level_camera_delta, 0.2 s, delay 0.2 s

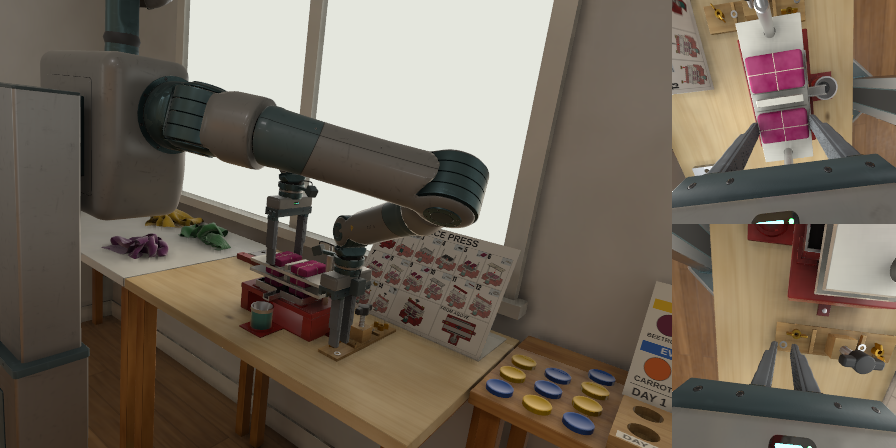R 64 496 987, 0 100 0, 66 0 75, 25. L -95 381 1207, 0 100 0, -63 0 -78, 93. Base. Camera 542, 3 22 97, 99 -11 0

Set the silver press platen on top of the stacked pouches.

L500486500 B500500500
